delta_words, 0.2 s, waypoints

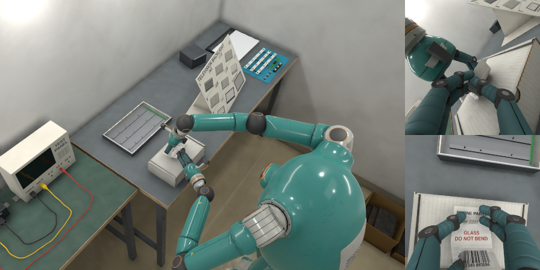R -30 1296 1017, -24 95 22, 44 -10 89, 23, tips 0 -20 145, 12 20 146, -12 20 146. L 26 1267 966, -42 6 91, 55 81 20, 0, tips 0 4 145, 12 -5 146, -12 -4 147. Base. Camera 1386, 7 76 65, 100 -9 0

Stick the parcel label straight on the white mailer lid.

R down 7 tipaway 0 open 1t500499500i500500500m500500500 L right 1t500493497i500505498m500506498 B500500500
